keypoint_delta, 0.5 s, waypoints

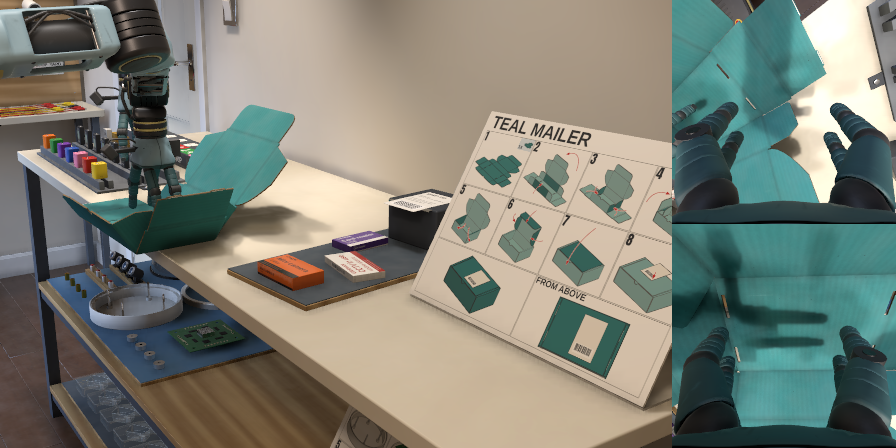R -334 401 1496, 0 100 -1, -55 0 83, 112, tips 19 -66 131, 19 66 131, -19 66 132, -19 -67 131. L -408 339 1717, 4 99 -10, 0 10 100, 96, tips 19 56 131, 19 -56 131, -19 -56 131, -19 55 131. Base. Camera 1275, 0 28 96, 100 1 0

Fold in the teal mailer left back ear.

R500521499501500501501499501i500501499m500500500r500501500 L522527595450505481572492507t500500500i500499499m500500499r500501499 B500500500
